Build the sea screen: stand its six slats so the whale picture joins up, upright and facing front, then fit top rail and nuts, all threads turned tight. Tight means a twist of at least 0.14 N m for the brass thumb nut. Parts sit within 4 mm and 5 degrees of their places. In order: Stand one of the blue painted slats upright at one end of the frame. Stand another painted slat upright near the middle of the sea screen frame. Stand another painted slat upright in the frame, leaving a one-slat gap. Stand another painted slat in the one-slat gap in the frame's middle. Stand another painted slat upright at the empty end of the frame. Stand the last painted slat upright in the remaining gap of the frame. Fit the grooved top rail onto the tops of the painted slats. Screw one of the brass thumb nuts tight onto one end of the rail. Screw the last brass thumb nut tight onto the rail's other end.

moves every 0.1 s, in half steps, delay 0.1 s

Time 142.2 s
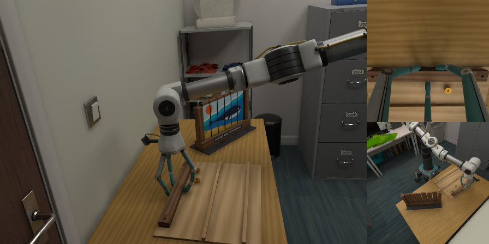C522 R484640459500600500568500573045t500472700i525514700m475514700e572548471

Rt500501499i497499499m504497498
Rt500503497i494498497m511493495
Rt500507496i490497495m517489493
R503496497i490498497m516490495
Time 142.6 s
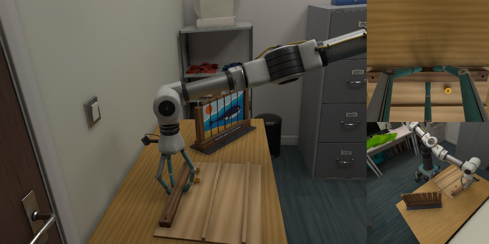C522 R484640459500600500568500573038t500475698i521510698m476514699e572548471

Rt500507499i490500498
Ri490501498m514491496
Ri490502498
Rm514490496
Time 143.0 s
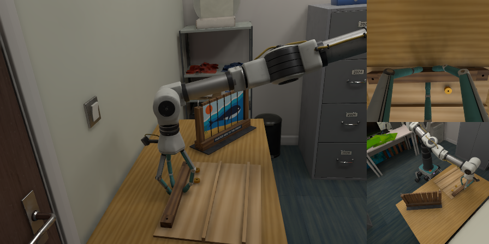C522 R484640459500600500568500573036t500477698i520509698m476514699e572548470

hold
hold
R505492498i490502498
R505486498
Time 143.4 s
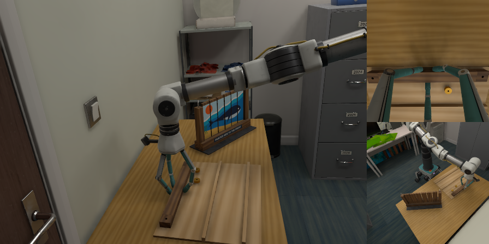C522 R484640459500600500568500573036t500478698i519510698m475514700e572548470

R504468500
R506446500i492495497m516492495
R508420507500502500500
R515404516500504500500
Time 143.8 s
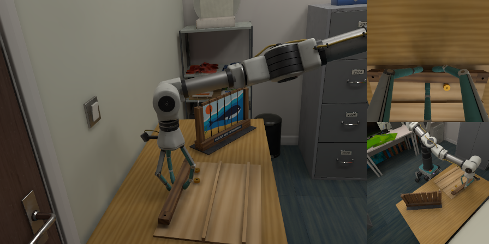C522 R484635459500600501568500573035t500478698i518509697m475514700e572547473

R527398536500510500500t500505498i492500498
R539400555500514500500i491501499m514490496
R554410578498520499500
R563418596498524499500t500505499i491502498
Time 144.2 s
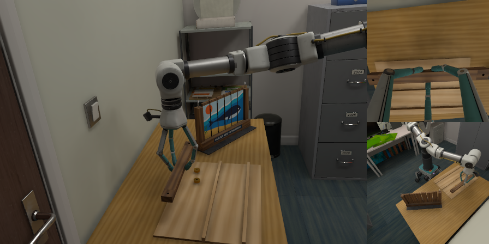C522 R488620465500600501572500569034t500478697i518507697m476514700e575543484

R569426607498528499500
R571428612501528498500
R571430614501526498500
R571432614501524498500
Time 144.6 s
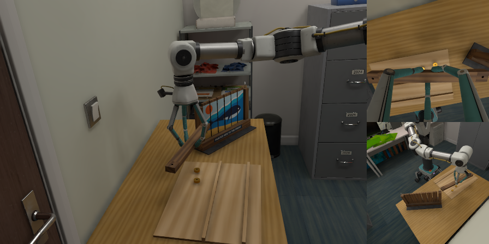C522 R498609482500600500581500558034t500479697i518508697m475514700e584540502

R568436615501522498500
R568438615500522500500
R566440614500520500500
R566440616500520500500
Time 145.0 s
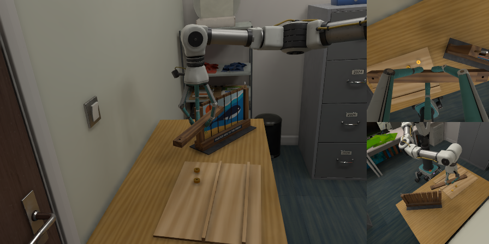C522 R509599501500600500588500547034t500479697i517508697m475514700e595536516

R567440619501518498500
R568440621501518498500
R565444622500518500500t500504499i491502498m515490495
R563448624500518500500
